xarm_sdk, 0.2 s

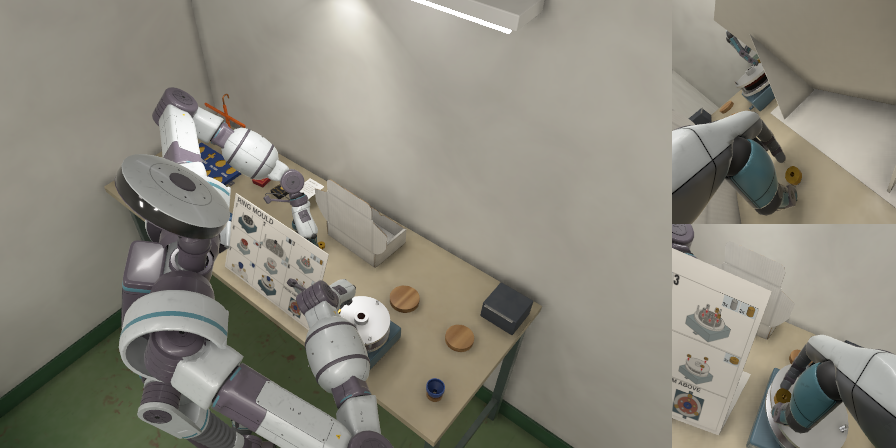R 401 125 955, -11 14 -98, 77 64 1, 12, tips 22 35 153, 23 79 155, 9 56 79. L 315 476 845, 0 0 -100, -42 91 0, 25, tips 21 -26 153, 22 -89 155, 9 -54 93. Base. Camera 388 -939 2440, 2 69 -72, 100 -7 -4
right.set_servo_cartesian([401.5, 125.1, 954.9, 179.6, -10.3, 129.8])
right.set_gripper_position(85)
right.move_thumb(22.3, 35.4, 153.3)
right.move_index(23.2, 79.4, 154.6)
right.move_middle(8.6, 55.8, 78.8)
left.set_servo_cartesian([315.5, 476.4, 845.2, 179.9, -0.1, -155.0])
left.set_gripper_position(179)
left.move_thumb(21.1, -26.4, 153.2)
left.move_index(22.1, -89.5, 155.0)
left.move_middle(8.9, -54.3, 93.2)
base.move(0.0, 0.0, 0.0)

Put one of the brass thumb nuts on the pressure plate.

right.set_servo_cartesian([401.8, 124.7, 951.5, 179.5, -10.2, 129.8])
right.set_gripper_position(0)
right.move_thumb(23.6, 43.0, 151.5)
right.move_index(24.2, 72.2, 152.8)
right.move_middle(8.6, 55.0, 79.4)
left.set_gripper_position(180)
left.move_thumb(21.2, -26.7, 153.2)
left.move_index(22.0, -89.6, 154.9)
left.move_middle(8.8, -53.8, 93.1)
base.move(-0.2, 0.0, 0.0)
